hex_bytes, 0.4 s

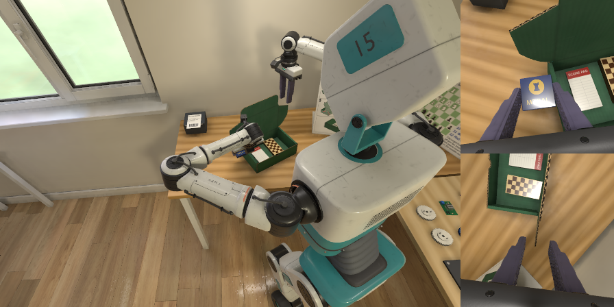R 203 654 930, 1 100 -2, -48 3 88, 40. L -26 776 723, -21 85 49, 92 0 39, 54. Base. Camera 1648, -7 74 67, 100 9 0

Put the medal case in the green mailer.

800800800800800800B0C7BCC4884786D80872CAA6800800800
